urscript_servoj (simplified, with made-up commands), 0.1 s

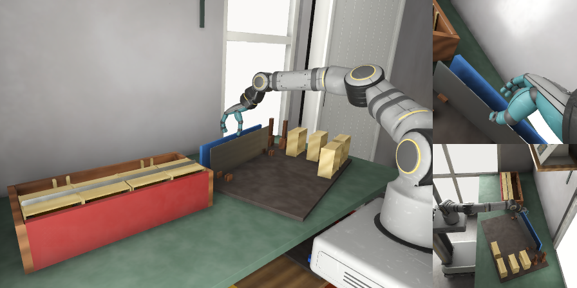R joints 38 63 62 59 -48 44 -6, 681 -48 161, 3 1 -100, 96 26 3, 45, tips 13 11 104, 20 67 105, 5 68 106. Torso joints 585. Base. Camera -75 635 428, 74 -60 -30, -62 -78 2
servoj([0.6698, 1.0988, 1.0813, 1.0215, -0.8431, 0.7731, -0.1093])
rq_move(114)
set_thumb([0.013, 0.011, 0.104])
set_index([0.020, 0.067, 0.105])
set_middle([0.005, 0.068, 0.106])
set_torso([0.585])
set_base([0.000, 0.000, 0.0000])

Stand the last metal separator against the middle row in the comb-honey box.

servoj([0.6721, 1.1022, 1.0834, 1.0172, -0.8412, 0.7751, -0.1152])
rq_move(115)
set_thumb([0.013, 0.010, 0.104])
set_index([0.020, 0.068, 0.105])
set_base([0.005, -0.029, 0.0000])
